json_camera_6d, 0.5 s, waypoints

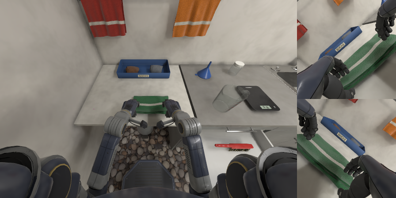R 105 70 608, -8 33 94, -17 -94 31, 43, tips 15 18 124, 21 76 125, 4 77 125, -12 77 121, -28 79 109. L -76 69 609, 7 33 94, -17 93 -31, 40, tips 16 -20 124, 21 -75 125, 4 -76 125, -13 -77 122, -28 -79 109. Base. Head 0 52. Camera 838, 0 -62 -79
{"right": {"position": [0.105, 0.070, 0.608], "rotation": [-0.982, 0.138, -0.130, -0.172, -0.936, 0.309], "gripper": 0.043, "thumb": [0.015, 0.018, 0.124], "index": [0.021, 0.076, 0.125], "middle": [0.004, 0.077, 0.125], "ring": [-0.012, 0.077, 0.121], "little": [-0.028, 0.079, 0.109]}, "left": {"position": [-0.076, 0.069, 0.609], "rotation": [0.982, 0.142, -0.125, -0.175, 0.933, -0.313], "gripper": 0.040, "thumb": [0.016, -0.020, 0.124], "index": [0.021, -0.075, 0.125], "middle": [0.004, -0.076, 0.125], "ring": [-0.013, -0.077, 0.122], "little": [-0.028, -0.079, 0.109]}, "base": [0.000, 0.000, 0.000], "head": [0.001, 0.906]}

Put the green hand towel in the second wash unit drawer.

{"right": {"position": [0.104, 0.079, 0.623], "rotation": [-0.982, 0.139, -0.131, -0.183, -0.879, 0.439], "gripper": 0.044, "thumb": [0.015, 0.017, 0.124], "index": [0.021, 0.076, 0.125], "middle": [0.004, 0.077, 0.125], "ring": [-0.012, 0.077, 0.121], "little": [-0.028, 0.079, 0.109]}, "left": {"position": [-0.077, 0.077, 0.624], "rotation": [0.982, 0.137, -0.131, -0.182, 0.878, -0.443], "gripper": 0.044, "thumb": [0.015, -0.017, 0.124], "index": [0.021, -0.077, 0.125], "middle": [0.004, -0.077, 0.125], "ring": [-0.013, -0.077, 0.122], "little": [-0.028, -0.079, 0.109]}, "base": [0.000, 0.000, 0.000], "head": [0.001, 0.906]}
